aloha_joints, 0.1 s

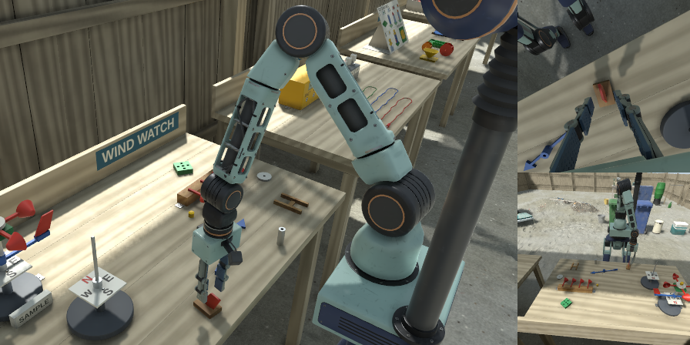R joints 9 39 29 133 -66 21 -89, 373 100 76, 5 -1 -100, 22 98 0, 43. Torso joints 421. Base. Camera -87 819 919, 39 -76 -52, -86 -50 9
[0.155, 0.687, 0.505, 2.313, -1.158, 0.370, -1.559, 0.31, 0.421, 0.000, 0.000, 0.000]

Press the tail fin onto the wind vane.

[0.098, 0.738, 0.440, 2.300, -1.272, 0.331, -1.447, 0.15, 0.421, 0.000, 0.000, 0.000]
